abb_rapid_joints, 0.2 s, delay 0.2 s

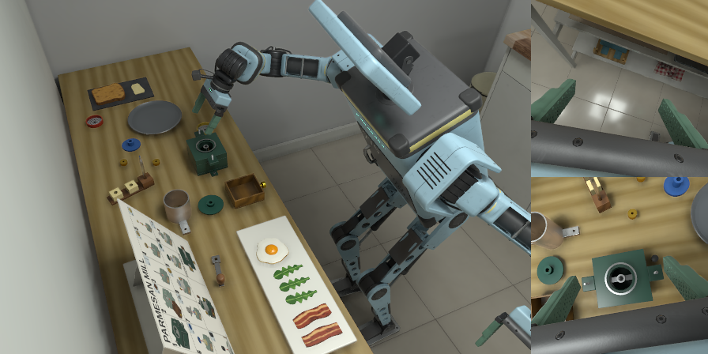R joints 90 55 -40 111 62 -94 -143, 571 -323 171, 54 5 -84, 8 -100 -1, 110. L joints -28 38 95 119 -94 94 -15, 184 649 135, 54 10 -83, 17 -99 -1, 110. Torso joints 401. Base. Camera 809 863 1137, -25 -65 -72, -94 35 0
T_ROB_R: MoveAbsJ [89.5,54.9,-40.4,111.4,62.4,-94.4,-142.7], vmax, fine, tool0;
T_ROB_R: g_MoveTo 110.0;
T_ROB_L: MoveAbsJ [-27.9,38.0,94.8,119.3,-94.0,93.6,-15.3], vmax, fine, tool0;
T_ROB_L: g_MoveTo 110.0;
Set_torso [400.9];
Set_base [0.0,0.0,0.0];

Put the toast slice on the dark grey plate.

T_ROB_R: MoveAbsJ [89.5,55.0,-40.3,111.2,62.5,-94.3,-143.0], vmax, fine, tool0;
T_ROB_L: MoveAbsJ [-27.9,38.0,94.8,119.6,-94.1,93.7,-15.1], vmax, fine, tool0;
Set_base [18.2,-29.9,-0.4];
